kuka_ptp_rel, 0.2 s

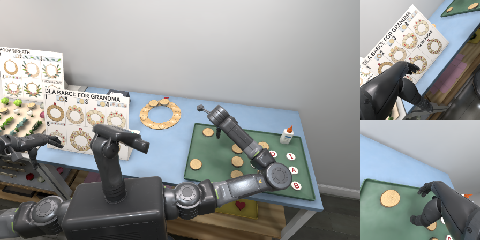R joints 104 85 -64 122 64 -102 74, 458 -448 63, 1 0 -100, 70 -71 1, 64, tips 15 7 125, 24 86 125, 7 86 126, -10 40 66, -21 39 60. L joints 105 96 -42 130 120 -84 6, 340 308 146, 3 -3 -100, -79 61 -4, 96, tips 15 12 123, 21 -106 124, 4 -106 125, -13 -107 122, -28 -104 102. Torso joints 108. Base. Camera -246 -168 880, 70 -7 -71, -11 -99 -1

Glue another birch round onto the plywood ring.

R: PTP_REL {A1 1.96, A2 9.10, A3 -2.54, A4 2.39, A5 2.21, A6 4.37, A7 -3.40}
R: GRIP(64.0)
L: PTP_REL {A1 0.12, A2 -0.13, A3 0.19, A4 -0.10, A5 0.06, A6 -0.22, A7 0.11}
